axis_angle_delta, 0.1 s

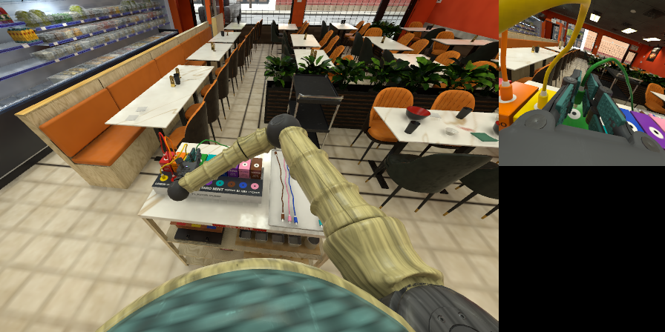R 828 119 1095, 96 -29 -1, -29 -96 0, 14. Base. Head -11 46. Camera 129 -16 1687, 68 -14 -72, -19 -98 0

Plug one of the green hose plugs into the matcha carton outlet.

position: 0.0 0.0 0.0; rotation: -0.89 -0.35 -0.28 0.1; gripper: 0.0
base: 0.0 0.0 0.0
